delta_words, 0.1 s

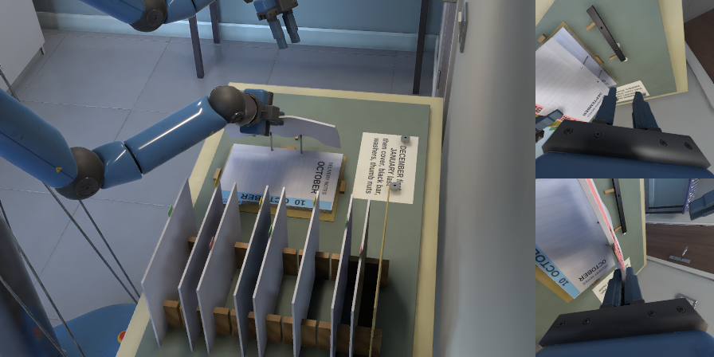R -37 996 1277, 41 66 62, 15 -73 67, 8. L -3 970 1556, 29 88 -37, 78 0 62, 30. Base. Camera 1214, -4 68 73, 100 6 0

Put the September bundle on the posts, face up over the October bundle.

R left 3 down 11 near 14 tipnear 2 close 8 L right 0 B500500500
